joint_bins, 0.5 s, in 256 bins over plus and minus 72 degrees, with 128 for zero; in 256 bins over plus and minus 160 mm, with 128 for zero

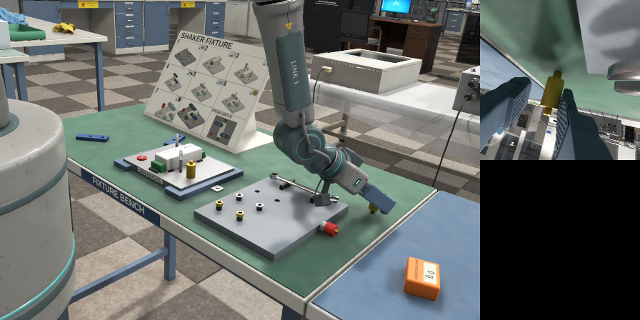R joints 20 69 94 2 -38 -1, 728 -267 35, 76 -31 -57, 38 93 0, 36. Torso joints 289. Base. Camera -78 -648 450, 66 64 -39, 72 -69 7

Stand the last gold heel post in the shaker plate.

128 128 128 127 128 128 31 128 128 128 128
